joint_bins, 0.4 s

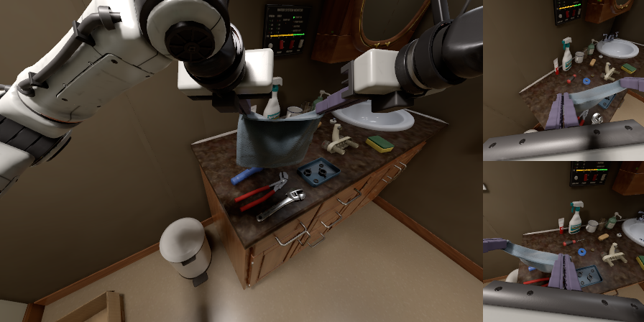R joints 108 60 -75 126 75 -78 61, 512 -189 1147, 74 20 -64, 18 -98 -10, 4. L joints 94 17 -63 113 54 -103 76, 511 -6 1147, 75 -19 -64, -17 -98 9, 4. Torso joints 328. Base. Head 0 42. Camera 154 0 1304, 74 0 -67, 0 -100 0

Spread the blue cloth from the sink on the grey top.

128 128 128 128 128 128 128 7 128 128 128 128 128 128 128 13 128 128 128 128 128 128
